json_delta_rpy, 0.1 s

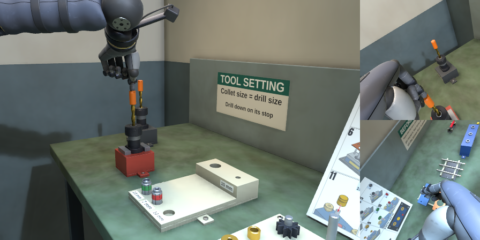R 467 -231 1219, 65 38 -66, 19 -92 -35, 96, tips 15 -12 123, 21 106 124, 4 106 125, -13 107 122, -28 104 102. L 485 521 1073, 25 20 -95, -14 -96 -24, 0, tips 21 -44 80, 17 -49 125, 6 -43 75, -10 -40 66, -22 -39 60. Camera 172 -139 1169, 55 80 -24, 82 -57 1

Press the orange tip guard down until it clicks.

{"left": {"index": {"index_x": 0.0, "index_y": -1.0, "index_z": 1.0}}}
